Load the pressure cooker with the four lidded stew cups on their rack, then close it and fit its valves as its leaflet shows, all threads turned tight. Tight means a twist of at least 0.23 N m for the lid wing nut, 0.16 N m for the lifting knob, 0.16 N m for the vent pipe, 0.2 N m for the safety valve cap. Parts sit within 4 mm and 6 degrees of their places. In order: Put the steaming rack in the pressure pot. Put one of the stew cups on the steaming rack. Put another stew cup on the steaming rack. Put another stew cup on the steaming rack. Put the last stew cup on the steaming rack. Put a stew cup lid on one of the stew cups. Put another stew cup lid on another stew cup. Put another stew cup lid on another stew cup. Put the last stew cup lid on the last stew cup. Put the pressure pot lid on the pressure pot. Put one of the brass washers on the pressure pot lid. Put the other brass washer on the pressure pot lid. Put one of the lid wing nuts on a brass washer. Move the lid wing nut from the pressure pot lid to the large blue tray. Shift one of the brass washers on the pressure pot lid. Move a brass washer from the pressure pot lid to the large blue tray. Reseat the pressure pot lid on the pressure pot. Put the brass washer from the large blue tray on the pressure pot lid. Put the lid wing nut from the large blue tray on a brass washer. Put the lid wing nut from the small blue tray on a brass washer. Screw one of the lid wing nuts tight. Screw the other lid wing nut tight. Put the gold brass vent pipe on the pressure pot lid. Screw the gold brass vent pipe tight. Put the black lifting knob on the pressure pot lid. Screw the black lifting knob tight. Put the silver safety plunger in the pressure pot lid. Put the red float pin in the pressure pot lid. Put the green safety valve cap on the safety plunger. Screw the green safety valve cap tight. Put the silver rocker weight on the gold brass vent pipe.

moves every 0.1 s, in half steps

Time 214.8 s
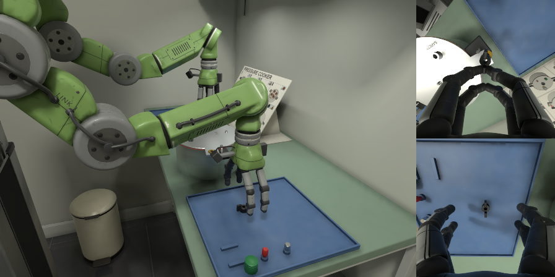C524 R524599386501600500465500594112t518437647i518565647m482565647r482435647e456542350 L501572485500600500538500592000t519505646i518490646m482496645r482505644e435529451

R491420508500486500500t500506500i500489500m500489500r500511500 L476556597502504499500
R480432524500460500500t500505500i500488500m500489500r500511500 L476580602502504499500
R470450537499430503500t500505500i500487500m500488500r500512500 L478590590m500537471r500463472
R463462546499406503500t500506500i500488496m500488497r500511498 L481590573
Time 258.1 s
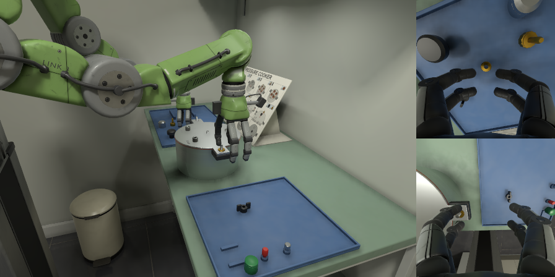C524 R517576406500600500531500405086t518449648i518551648m482551648r482449648e458522357 L473607529500600500501500600030t519523631i518477631m482477630r482523630e425535468

Rt500484498i500515498m500515498r500485498
hold
hold
L499506498
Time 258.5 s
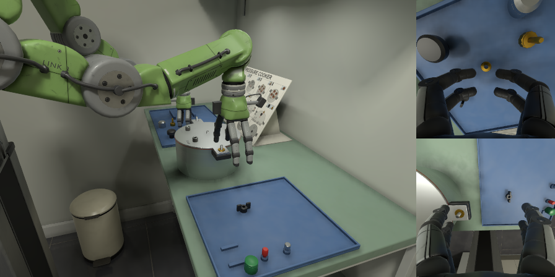C524 R517576406500600500531500405126t518427647i518574647m482574647r482427647e458522357 L473607529500600500501500600030t519523631i518477631m482477630r482523630e425535468

L500514496
L500524496
L501528497
L499528498
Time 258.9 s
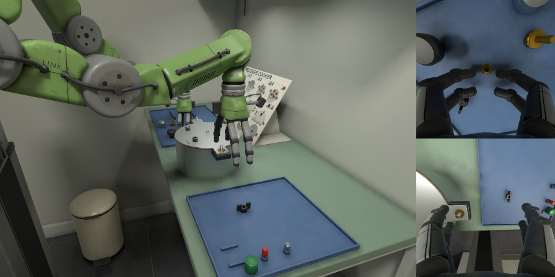C524 R517576406500600500531500405126t518426647i518574647m482574647r482427647e458522357 L473612529500600500501500600030t519523631i518477631m482477630r482523630e426535468

L499520498
L499508498
hold
L498504496501500502500
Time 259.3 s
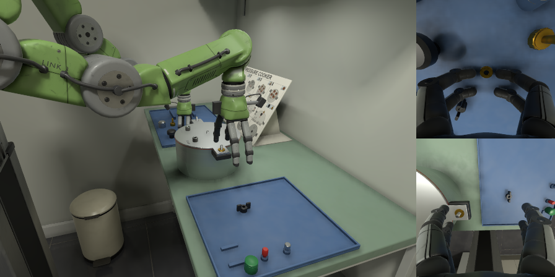C524 R517576406500600500531500405126t518426647i518574647m482574647r482427647e458522357 L473614529500600500501500600030t519523630i518477630m482477630r482523630e426535469

hold
hold
Lt500498500i500502500m500502500r500498500
Lt500495500i500505500m500504500r500496500
hold
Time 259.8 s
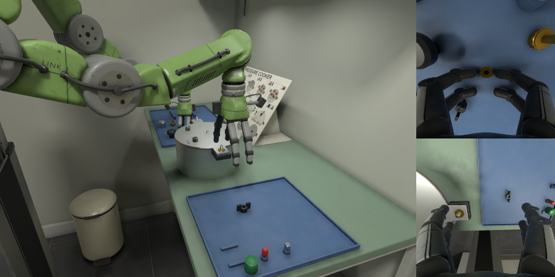C524 R517576406500600500531500405126t518426647i518574647m482574647r482427647e458522357 L473614529500600500501500600027t519521630i518478630m482478630r482521630e427535469

Lm500504501r500496501
Lt500498501i500504501m500504501r500496501
Li500504501m500504501r500496501
Lt500497500i500505500m500505500r500495500
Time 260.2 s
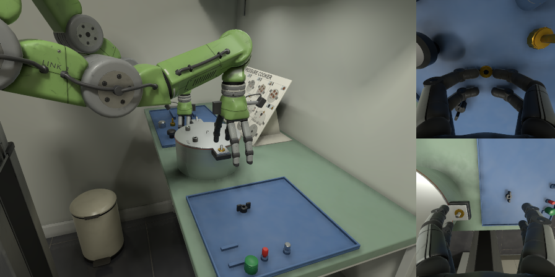C524 R517576406500600500531500405126t518426647i518574647m482574647r482427647e458522357 L473614529500600500501500600019t519518631i518482631m482482630r482518631e427535469

Lt500496500i500505500m500505500r500495500
Li500505500m500505500r500495500
Lt500502500i500501500m500505500r500495500
Lm500505500r500495500
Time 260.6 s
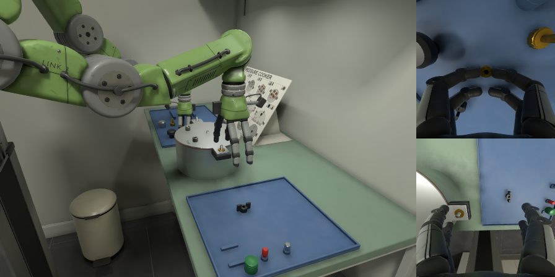C524 R517576406500600500531500405126t518426647i518574647m482574647r482427647e458522357 L473614529500600500501500600015t519516631i518485631m482487631r482513631e427534469

Lm500505500r500495500
Lm500505500r500495500
Li500499500m500505500r500495500
Lt500498500i500501500m500501500r500499500
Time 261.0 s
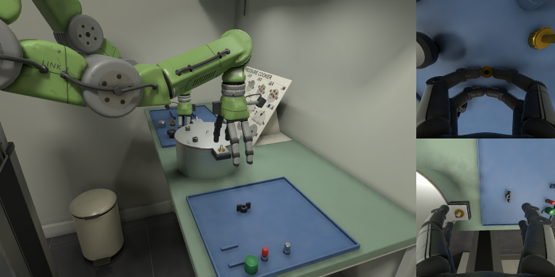C524 R517576406500600500531500405126t518426647i518574647m482574647r482427647e458522357 L473614529500600500501500600016t519518630i518485630m482493630r482507631e427535469

Lt500496499i500504498m500502498r500498498
Lt500495498i500506497m500504497r500496497
L497502497i500506498
Lm500504498r500496498
hold
Lt500496499
hold
L497496497
L497490497
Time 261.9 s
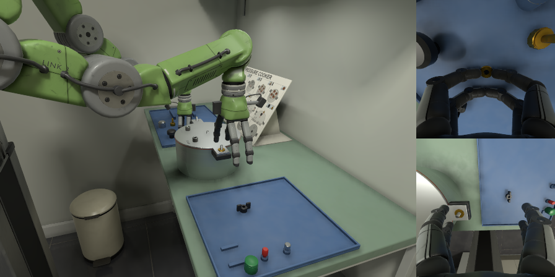C524 R517576406500600500531500405126t518426647i518574647m482574647r482427647e458522357 L473614529499600500501500600015t519516630i518485630m482494629r482506629e427535469

L498478496
L499468498t500495498i500507497m500505498r500495498
L499470498
L498476496
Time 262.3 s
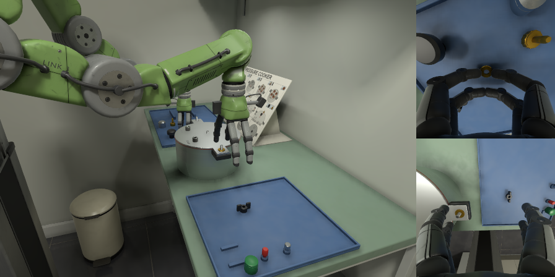C524 R517576406500600500531500405126t518426647i518574647m482574647r482427647e458522357 L473609529500600500501500600014t519516631i518486631m482494629r482506629e426535468

hold
L499492498
hold
hold
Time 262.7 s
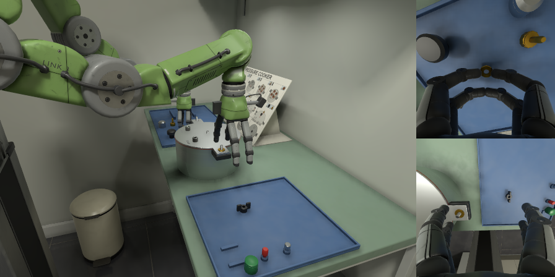C524 R517576406500600500531500405126t518426647i518574647m482574647r482427647e458522357 L473608529500600500501500600014t519516631i518485631m482494630r482506630e426535468

R499490498t500503500i500497500m500497500r500502500 L505484487
R499480498501498502500t500509500i500492500m500492500r500508500 L513466475
R498482496t500512500i500489500m500488500r500511500 L525442452
Rt500511500i500490500m500489500r500510500 L537426434
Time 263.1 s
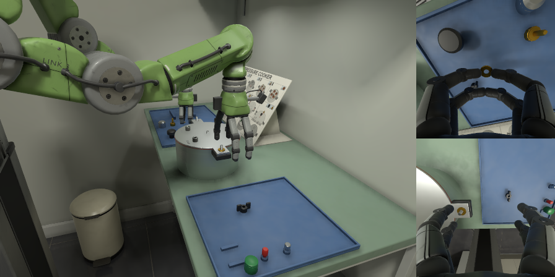C524 R517573407499600500532500405112t518437647i518564647m482563647r482436647e458521357 L476600522500600501501499600014t519516631i518486631m482494630r482506630e425536464

Rt500508499i500490499m500489499r500510499 L550416418500498500500
Rt500505500i500490500m500489500r500510500 L557412408
Rt500505500i500490500m500489500r500510500 L560412401
Rt500506500i500489500m500488500r500511500 L561422398
